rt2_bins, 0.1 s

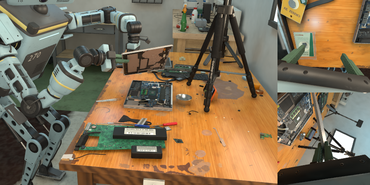R 620 -64 220, 63 75 -20, -35 50 79, 7. L 531 316 87, 0 0 -100, 1 -100 0, 110. Base. Camera 1048 -1238 597, -27 88 -40, 95 30 3

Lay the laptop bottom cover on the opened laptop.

0 130 133 113 146 151 120 255 128 128 128 128 128 128 0 128 128 128
